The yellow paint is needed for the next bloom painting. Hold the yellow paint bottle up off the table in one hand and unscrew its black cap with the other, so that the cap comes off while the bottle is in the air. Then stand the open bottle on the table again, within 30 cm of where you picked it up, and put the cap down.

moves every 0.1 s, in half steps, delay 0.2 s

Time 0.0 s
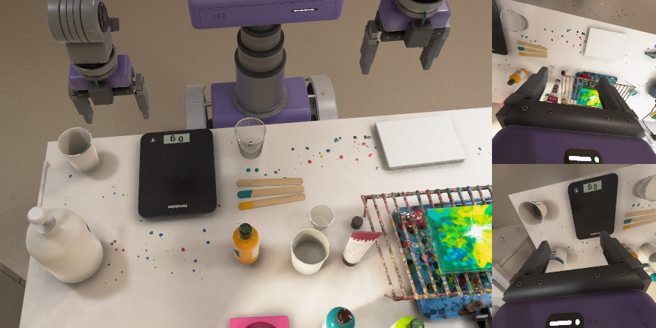C559 R435678386500600500600500508094e437593456 L558656394500600500600500508094e567588468

hold
R504504498500502498500
R522516493500508492500
R550536483501520478500
R583556472501536464500e485540468
R611570463505552450500e475558459
R631572455512566436500e469574453
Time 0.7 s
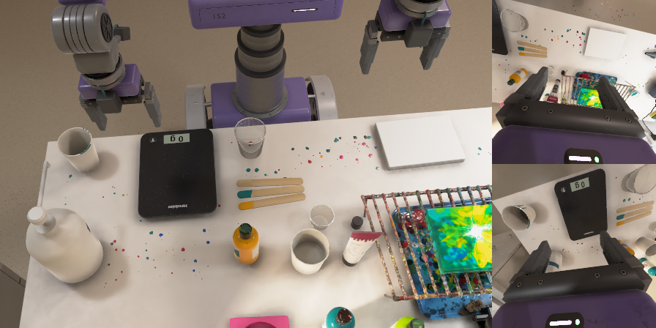C559 R443684383511599500599489498094e437596454 L559656394500600500600500508094e567588468

R641562447520580426500e463586455
R634544439530592419500e455598461
R614524431540598413500e449606471
R580506422548598409500e446610483
R544492417554594409500e448606495
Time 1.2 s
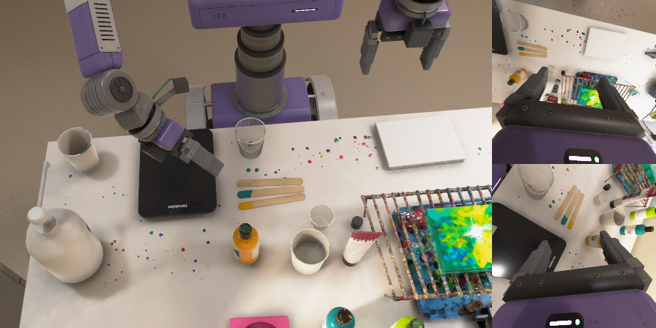C559 R477699370565575488551446433094e429616442 L559656394500600500600500508094e567588468

R510486420554584415500e454596503
R484486430550570425500e460584509
R471490445539554441500e468566511
R473494463527536459500e478544511
R484498482513518478500
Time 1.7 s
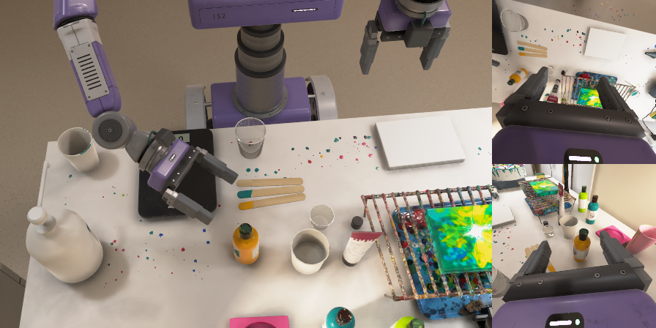C559 R483698350583530453456485412094e417642440 L558656394500600500600500508094e567588468

R496500492504506492500
R500500498
hold
hold
R512520494500498500500
R526542487500496500500
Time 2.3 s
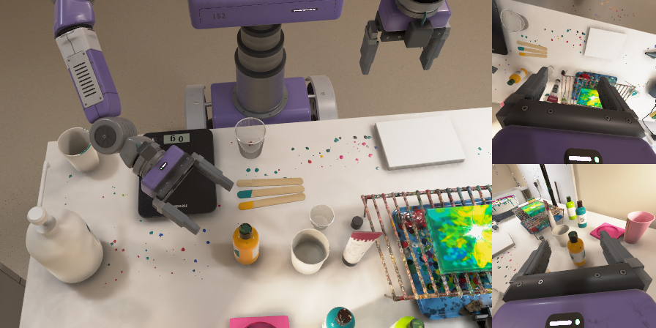C559 R480697347581523446444500417094e415648442 L558656394500600500600500508094e567588468

R540558481500492500500
R545562475500492500471
R549564473500494500500
R549560471
R545550473
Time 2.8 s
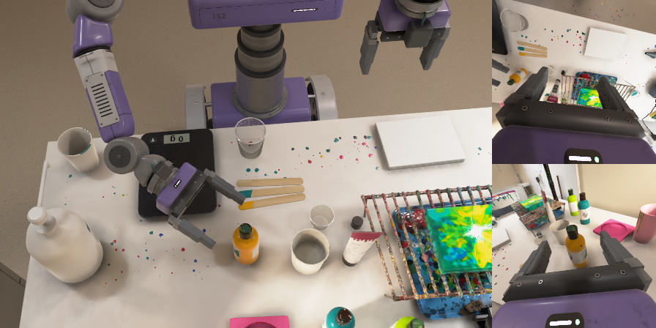C559 R488708343583523450449500414094e424658436 L558656394500600500600500508094e567588468

R539538477
R528526483
R518516488
R508506494
hold
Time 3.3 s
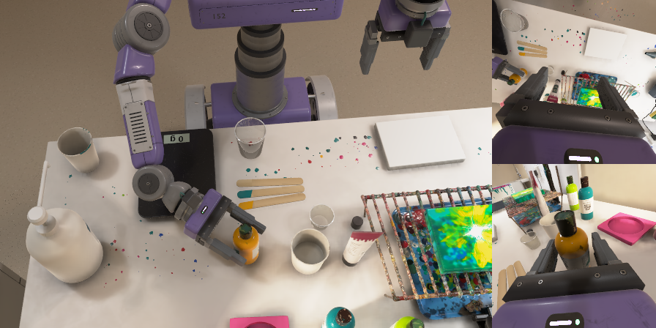C559 R499720336584523451450500414065e443672432 L558656394500600500600500508094e567588468

hold
R498500500500500500460
R500500500500500500460
R500500500500500500460
hold
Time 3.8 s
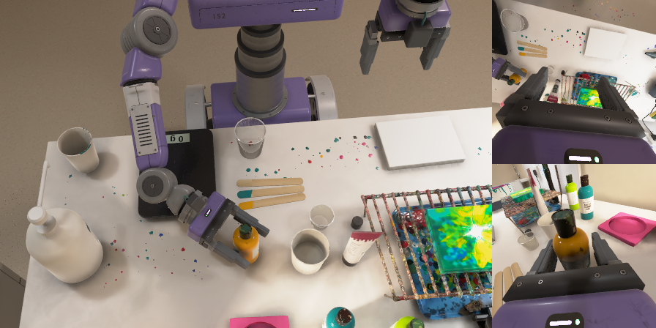C559 R500721336584523451449500414065e446674431 L559656394500600500600500508094e567588468

hold
R500500500500500500460
R500500500500500500490
R500500500500500500490
R500500500500500500490
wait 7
R500480500 L500500500500528500500
R500460502500498500500 L500500500500558500500
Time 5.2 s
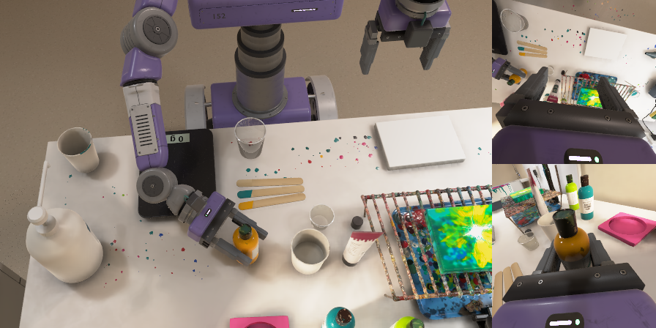C559 R500721336584523451449500414052e446674431 L558656394500600500600500508094e567588468

R502444508500492500500 L500500500500584500500
R508446518500484500500 L500500500500600500500
R517456532498476500500 L500500500500608500500
R527470547500468500500 L500500500500610500500
R537480561500466500500 L500500502500612500500
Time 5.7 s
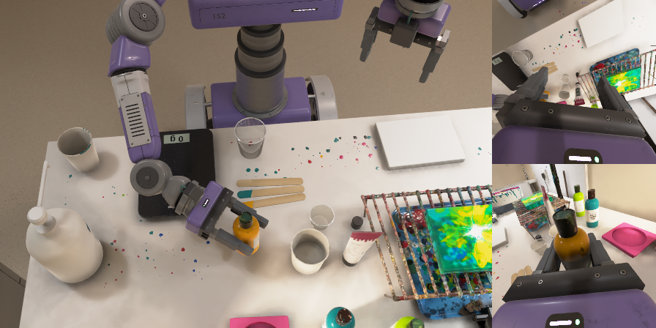C559 R501710338588523457456500410052e441665431 L558656394500600500583500445094e569589467

R542484567500466500500 L500500500500612500500
R550488573500468500500 L500500500500610500500
R556490573500470500500 L500500500500610500500
R560490572500472500500 L502500500500610500500
R562490570500472500500 L500500500500610500500
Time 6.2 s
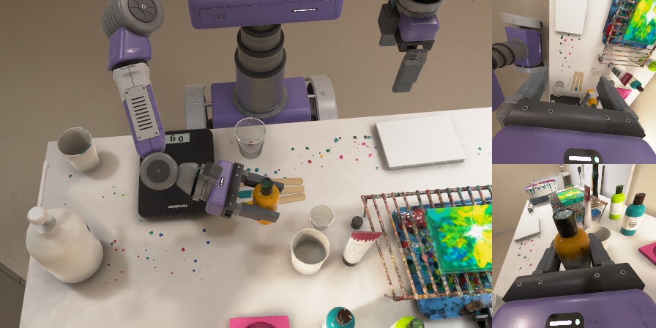C559 R512705355596523485485500401052e441659430 L558656394500600500496500400094e573590467

R564492566500474500500 L500500500500612500500
R566494564500476500500 L496504498500606500478
R566494564500476500500 L476530489500578500500
R565496562500476500500 L457556477500548500460
R561498555500478500500 L439564472500536500460
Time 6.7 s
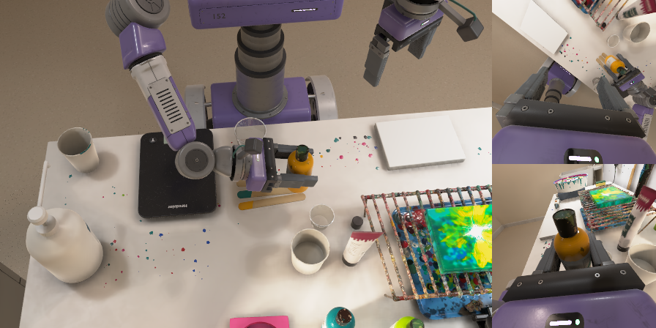C559 R529703373597523508509500400052e444654428 L558656393500600500415500448094e576593466

R555500549500480500500 L437558474500532500460
R545500539500482500500 L444552481498530500468
R533500529500486500500 L454552485498528500500
R518500516 L466548489500522500500
L478540495500514502500
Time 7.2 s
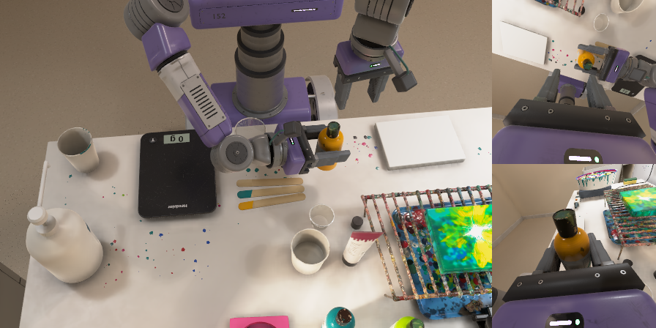C559 R544703387594523527527500404052e453653427 L543672387501600500402501478048e572601456

L490522498
L498508502500502500500
L500500500
hold
L500502500500500500494
